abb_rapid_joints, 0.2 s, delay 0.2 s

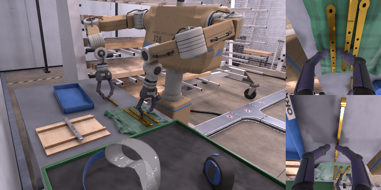R joints 80 43 -103 113 -60 -10 -19, 329 -209 31, 2 24 -97, -99 10 0, 12, tips 0 -16 146, 0 12 144. L joints 82 5 -109 104 -64 -13 -3, 276 48 16, -2 -14 -99, 99 -16 0, 18, tips 0 18 146, 0 -17 146. Torso joints 581. Base. Camera 904 653 459, -66 -66 -37, -72 69 5
T_ROB_R: MoveAbsJ [80.3,43.2,-103.5,112.8,-60.0,-10.4,-18.8], vmax, fine, tool0;
T_ROB_R: g_MoveTo 12.0;
T_ROB_R: Set_thumb [0.0,-16.2,146.2];
T_ROB_R: Set_index [0.0,12.4,144.2];
T_ROB_L: MoveAbsJ [81.9,5.0,-109.3,104.1,-64.0,-13.1,-2.9], vmax, fine, tool0;
T_ROB_L: g_MoveTo 18.3;
T_ROB_L: Set_thumb [0.0,17.8,145.6];
T_ROB_L: Set_index [0.0,-17.1,145.9];
Set_torso [581.4];
Set_base [0.0,0.0,0.0];

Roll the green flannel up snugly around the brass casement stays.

T_ROB_R: MoveAbsJ [79.4,43.7,-103.7,115.6,-59.9,-12.7,-17.2], vmax, fine, tool0;
T_ROB_R: g_MoveTo 19.4;
T_ROB_R: Set_index [0.0,20.2,148.7];
T_ROB_L: MoveAbsJ [81.9,5.1,-109.4,104.3,-64.0,-13.3,-2.8], vmax, fine, tool0;
T_ROB_L: g_MoveTo 0.2;
T_ROB_L: Set_thumb [0.0,4.8,141.1];
T_ROB_L: Set_index [0.0,0.9,139.5];
